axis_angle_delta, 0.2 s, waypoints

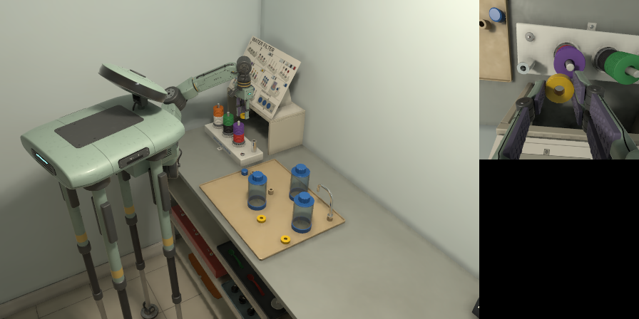R 725 20 221, -1 -1 -100, 17 99 -1, 35. Base. Camera -617 -1264 1243, 59 57 -57, 70 -72 0

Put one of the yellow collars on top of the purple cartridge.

position: 1.2 1.4 -0.3; rotation: 0.78 -0.62 0.06 0.6; gripper: 2.9
base: 0.0 0.0 0.0
